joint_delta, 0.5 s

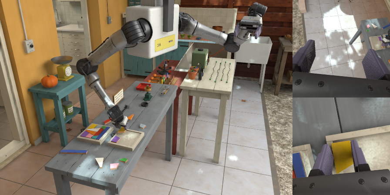R joints -59 13 -1 102 47 -56 53, -84 -217 925, -15 51 -85, 96 28 0, 37. L joints 62 31 -31 103 -80 88 -27, 517 105 1542, 1 -82 -57, -100 0 -1, 94. Torso joints 690. Base. Camera 946 -1262 1801, -57 71 -42, 78 62 -1

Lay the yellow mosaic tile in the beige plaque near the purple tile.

R517497495464505514484463 B500500500
